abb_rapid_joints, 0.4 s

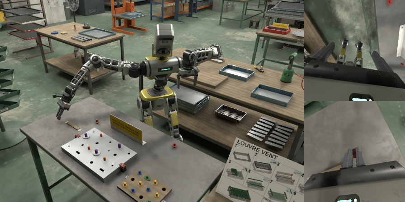R joints 66 123 -109 76 -82 23 28, 69 -812 49, 19 -54 -82, -94 -33 0, 11. L joints 124 18 -95 88 122 -97 71, 402 34 312, 0 0 -100, 0 -100 0, 110. Torso joints 403. Base. Camera 1734 -683 1051, -82 29 -50, 33 94 0
T_ROB_R: MoveAbsJ [65.9,123.1,-109.4,75.7,-82.2,23.0,27.7], vmax, fine, tool0;
T_ROB_R: g_MoveTo 10.5;
T_ROB_L: MoveAbsJ [123.7,18.4,-94.8,88.4,121.8,-96.8,70.6], vmax, fine, tool0;
T_ROB_L: g_MoveTo 110.0;
Set_torso [403.5];
Set_base [0.0,0.0,0.0];

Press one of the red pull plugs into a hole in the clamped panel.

T_ROB_R: MoveAbsJ [57.5,125.7,-95.5,87.3,-92.7,29.4,40.9], vmax, fine, tool0;
T_ROB_R: g_MoveTo 0.0;
T_ROB_L: MoveAbsJ [123.6,18.4,-94.9,88.5,121.7,-96.7,70.6], vmax, fine, tool0;
Set_torso [404.3];
